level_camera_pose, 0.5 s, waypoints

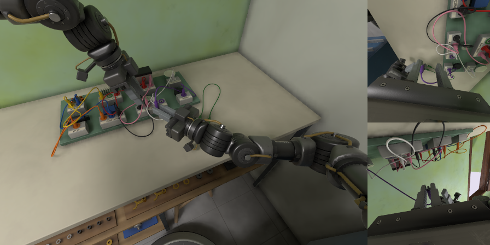R -80 398 389, -82 0 57, -57 0 -82, 11. L -136 352 401, 34 94 4, -9 -1 100, 37. Base. Camera 535, 0 77 64, 100 0 0
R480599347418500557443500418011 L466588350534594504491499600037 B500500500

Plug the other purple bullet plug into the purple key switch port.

R480600347418500557443500418000 L467589348534594503491500600037
